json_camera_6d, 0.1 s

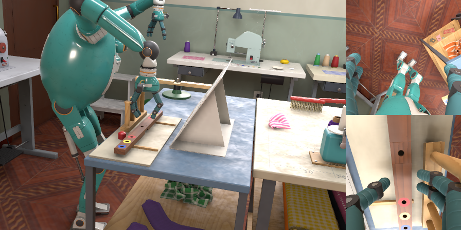R -102 -4 1390, -8 95 31, -97 -15 21, 42, tips 0 -30 146, 12 29 147, -12 29 147. L -96 -477 2241, -7 95 32, 64 29 -71, 126, tips 0 75 145, 12 -74 147, -12 -74 147. Base. Camera 1325, 7 -95 -31
{"right": {"position": [-0.102, -0.004, 1.390], "rotation": [-0.240, 0.282, -0.929, -0.968, -0.145, 0.206], "gripper": 0.042, "thumb": [0.000, -0.030, 0.146], "index": [0.012, 0.029, 0.147], "middle": [-0.012, 0.029, 0.147]}, "left": {"position": [-0.096, -0.477, 2.241], "rotation": [0.766, -0.151, 0.625, 0.639, 0.286, -0.714], "gripper": 0.126, "thumb": [0.000, 0.075, 0.145], "index": [0.012, -0.074, 0.147], "middle": [-0.012, -0.074, 0.147]}, "base": [0.000, 0.000, 0.000]}

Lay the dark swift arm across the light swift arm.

{"right": {"position": [-0.101, 0.005, 1.393], "rotation": [-0.240, 0.281, -0.929, -0.968, -0.145, 0.206], "gripper": 0.042, "thumb": [0.000, -0.030, 0.146], "index": [0.012, 0.029, 0.147], "middle": [-0.012, 0.029, 0.147]}, "left": {"position": [-0.096, -0.477, 2.241], "rotation": [0.766, -0.151, 0.625, 0.639, 0.286, -0.714], "gripper": 0.126, "thumb": [0.000, 0.075, 0.145], "index": [0.012, -0.074, 0.147], "middle": [-0.012, -0.074, 0.147]}, "base": [0.000, 0.000, 0.000]}
